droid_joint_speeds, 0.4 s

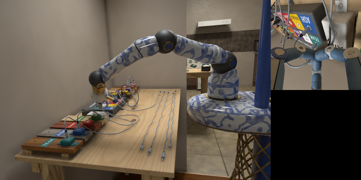R joints -38 65 -29 63 -27 59 -9, 689 68 101, 31 -69 -65, 72 62 -31, 1, tips 0 -10 133, 6 3 130, -7 6 133. Torso joints 579. Base. Camera 248 988 395, 25 -94 -23, -97 -24 -6

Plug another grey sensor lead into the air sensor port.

[-0.03, -0.04, -0.03, 0.20, -0.07, -0.26, 0.06, 1.00, 0.000, 0.000, 0.000, 0.000, 0.000, 0.000, 0.000, 0.000, 0.000, 0.000, 0.000, 0.000, 0.000]
